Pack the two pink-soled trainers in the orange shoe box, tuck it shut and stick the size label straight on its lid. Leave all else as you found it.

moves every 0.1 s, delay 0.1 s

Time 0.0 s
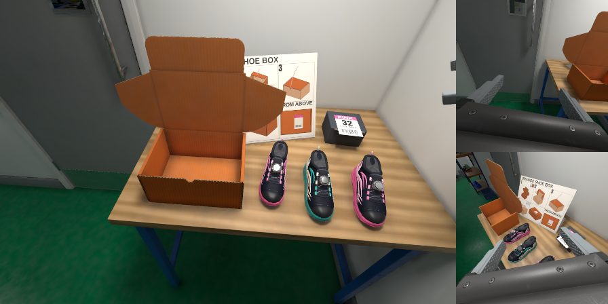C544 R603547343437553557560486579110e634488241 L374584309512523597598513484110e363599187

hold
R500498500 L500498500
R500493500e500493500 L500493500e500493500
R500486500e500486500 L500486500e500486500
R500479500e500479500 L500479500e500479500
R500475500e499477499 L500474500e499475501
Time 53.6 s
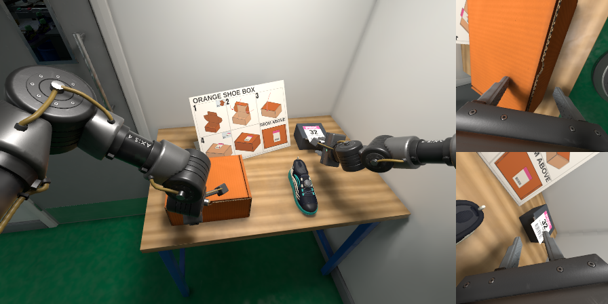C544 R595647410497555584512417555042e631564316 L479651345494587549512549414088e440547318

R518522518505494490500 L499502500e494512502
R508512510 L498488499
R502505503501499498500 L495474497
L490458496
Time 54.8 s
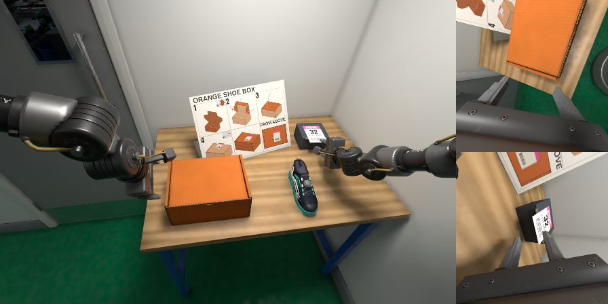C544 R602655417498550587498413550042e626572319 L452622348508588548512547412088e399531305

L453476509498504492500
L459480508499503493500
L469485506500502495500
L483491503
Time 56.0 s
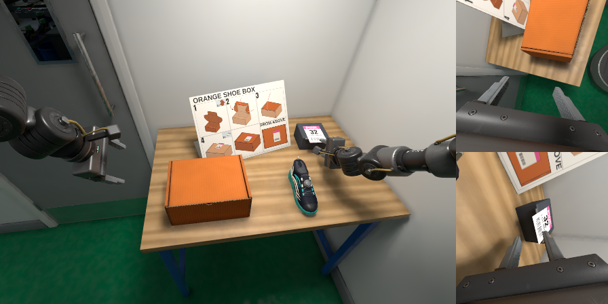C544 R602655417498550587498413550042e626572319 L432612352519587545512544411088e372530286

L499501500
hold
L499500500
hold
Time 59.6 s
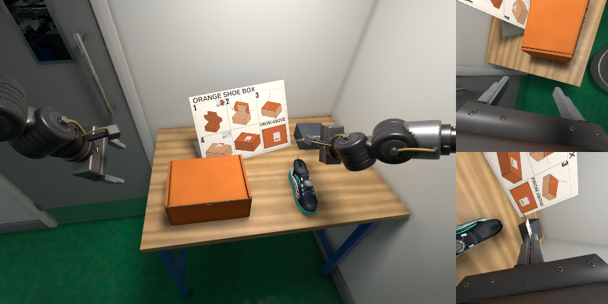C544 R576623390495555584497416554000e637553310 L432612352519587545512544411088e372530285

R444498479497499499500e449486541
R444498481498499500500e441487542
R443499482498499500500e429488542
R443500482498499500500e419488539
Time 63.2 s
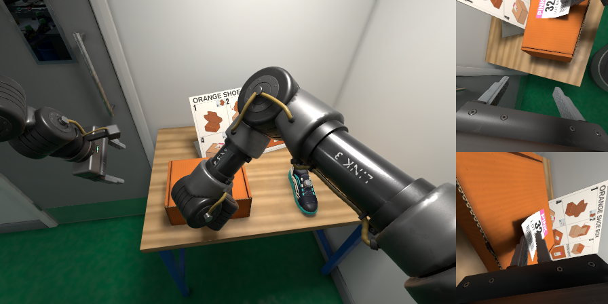C544 R494642361490558581493419558016e525552330 L432612352519587545512544411088e372530286

hold
R500498501
hold
hold
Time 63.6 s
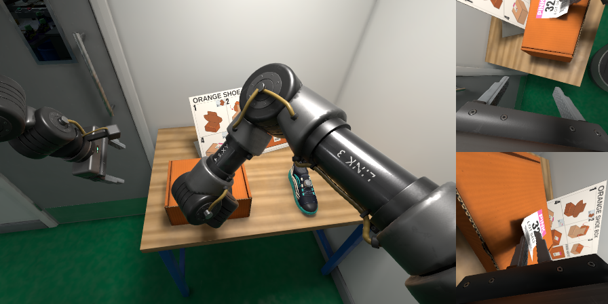C544 R494641362490559581493419558016e526551331 L432612352519587545512544411088e372530286

hold
R501498491500495500500
R502496482500490500500
R503496475500486500500
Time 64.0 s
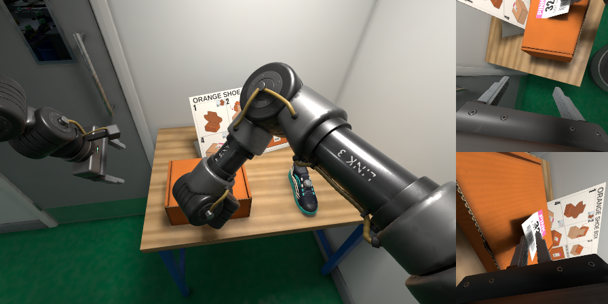C544 R494641360488559580491419558016e526551331 L432612352519587545512544411088e372530285

R503497475499486500500
R502500484495488498500
R500501496491491497500e544488517
R498499509488493496500e562489521
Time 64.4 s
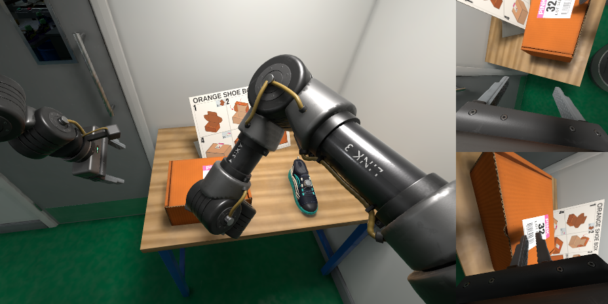C544 R495640352475562575480421558016e529548332 L432612352519587546512544411088e373530286

R497498517488494496500e560492517
R496501522492495498500e546499512
R496506522e531511509
R496512515499499500500e522523506
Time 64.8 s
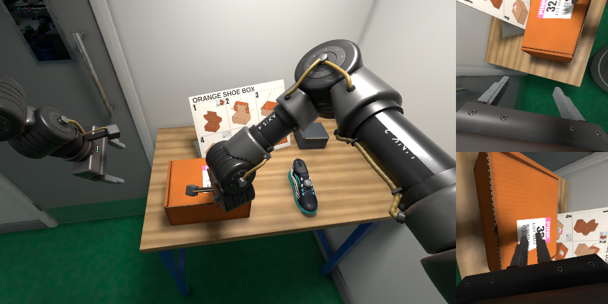C544 R493640358473571565472430566016e549545338 L432612352519587545512544411088e372530285

R498515508
R500512503
R501503502
R500496506
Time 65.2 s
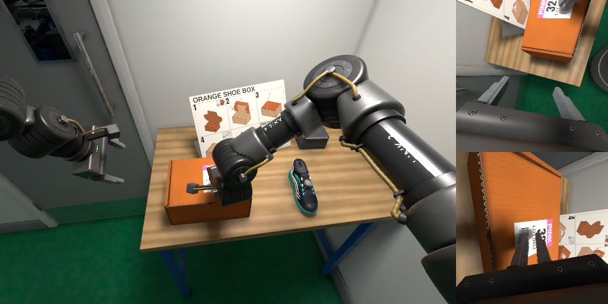C544 R492643362473572564472430566016e555552340 L432612352519587546512544411088e372530286

R500489512
R498490522
R498497526
R498507520
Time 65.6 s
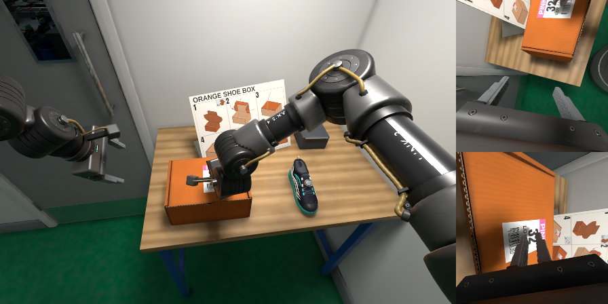C544 R492641367473572564472430566016e557549340 L432612352519587545512544411088e372530285

R499512511
R499510502
R500503501
R499497505
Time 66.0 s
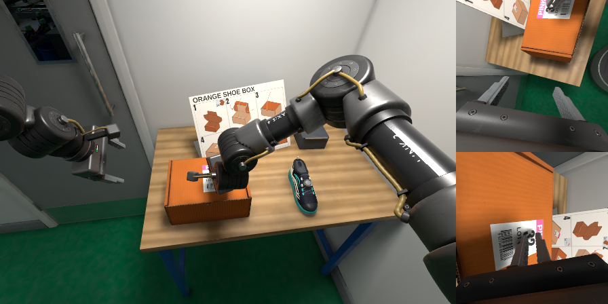C544 R492643371473571565472430566015e558552341 L432612352519587546512544411088e372530286

R499490511
R497491522
R497497526
R498506520
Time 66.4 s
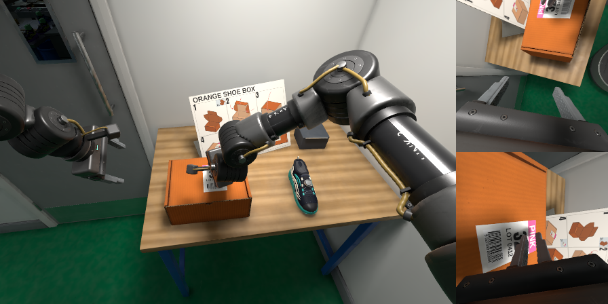C544 R491641376473572564472430566016e559550340 L432612352519587545512544411088e372530285

R500511510
R500510502
hold
hold
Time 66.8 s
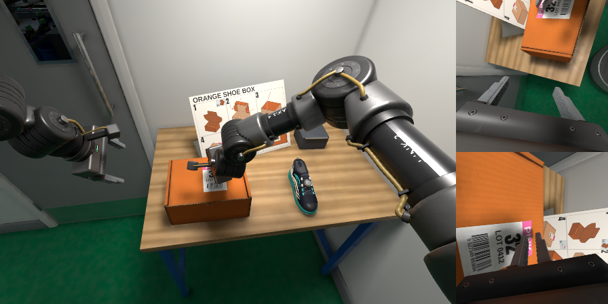C544 R490643381473571565472430566015e559552341 L432612352519587546512544411088e372530286

hold
R500494500
R501481500499500500540
R506466498499500500540
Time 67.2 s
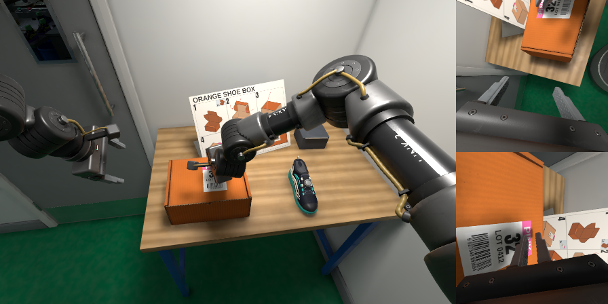C544 R491642380473572564472430566016e559552340 L432612352519587545512544411088e372530285

R514459495498500499540
R526462492497499499540
R537470492496499498534e534469496
R543478492495499498500e541472494
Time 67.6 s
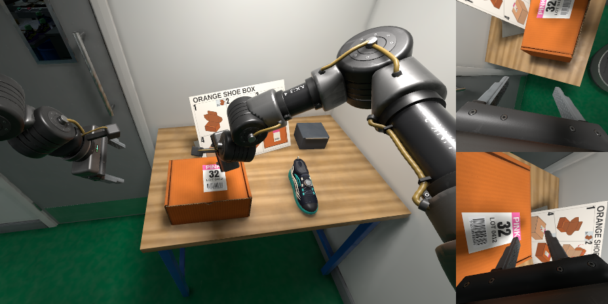C544 R497627378473574562471432568058e566541340 L432612352519587546512544411088e373530286

R545479492495499498500
R546480491495498498500
R544479490495498497500
R537482492495499498500
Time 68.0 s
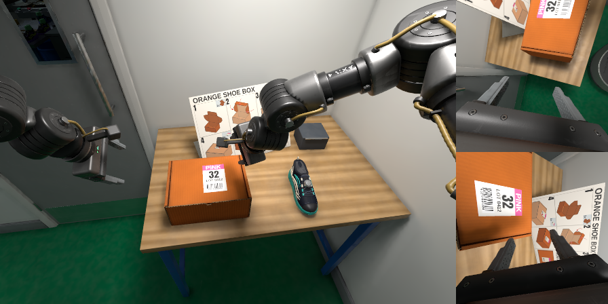C544 R514620375474578557468437571070e582531336 L432612352519587545512544411088e372530285

R527487494496500498500
R515494497498500499500
hold
hold
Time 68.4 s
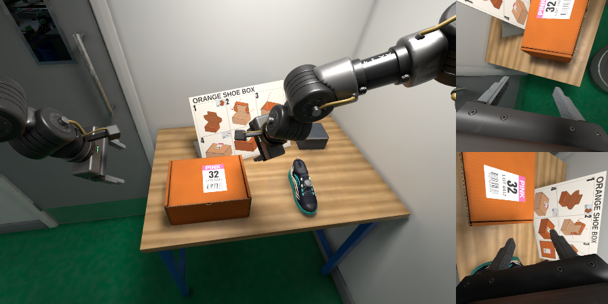C544 R523616373475581553466441573070e593527333 L432612352519587545512544411088e372530286

hold
hold
hold
hold
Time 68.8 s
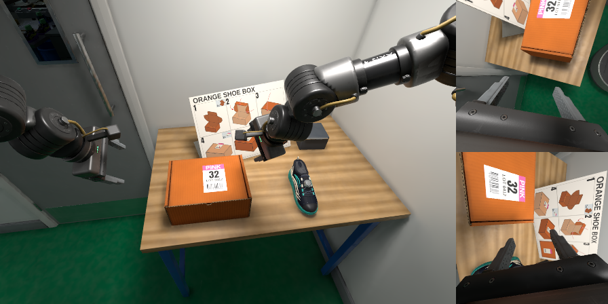C544 R523616373475581553466441573070e594527333 L432612352519587545512544411088e372530286

hold
hold
hold
hold
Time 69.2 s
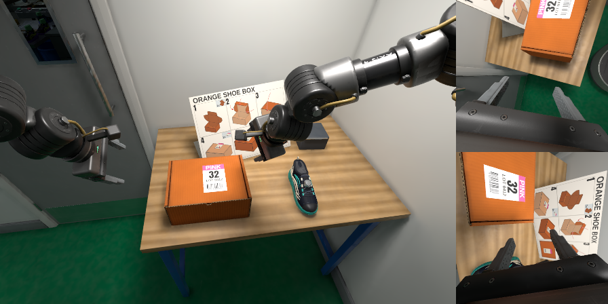C544 R523616373475581553466441573070e594527332 L432612352519587545512544411088e372530286

hold
hold
hold
hold
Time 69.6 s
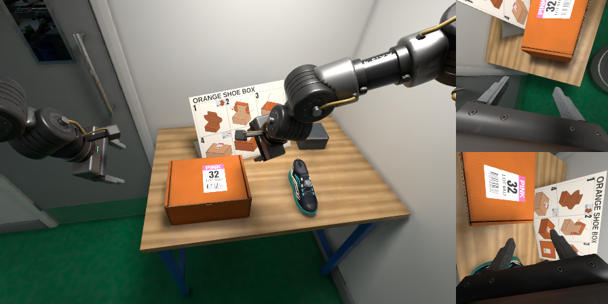C544 R523616373475581553466441573070e594527333 L432612352519587545512544411088e372530286

done
